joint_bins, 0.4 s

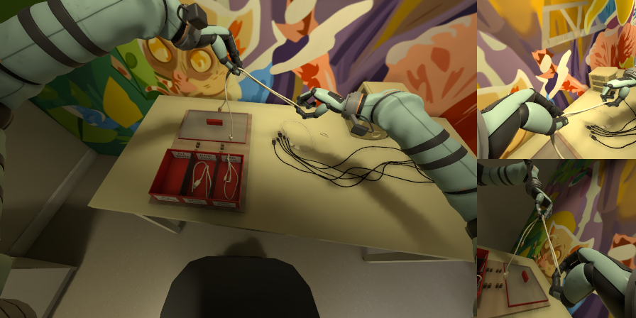R joints 43 61 -20 108 110 -45 4, 556 -153 217, 14 62 -77, 66 52 54, 0, tips 12 37 91, 16 42 92, 5 38 52. L joints 97 58 -58 101 102 -64 72, 566 20 330, -8 -48 -88, -92 37 -12, 0, tips 19 -37 103, 18 -52 108, 4 -43 102. Torso joints 171. Base. Head 2 44. Camera 188 2 533, 55 2 -84, 3 -100 -1

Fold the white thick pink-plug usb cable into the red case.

128 128 128 128 128 128 128 0 128 128 128 128 128 128 128 128 128 128 128 128 128 128 128 128 0 128 128 128 128 128 128 128 128 128 128 128 128 128 128 128
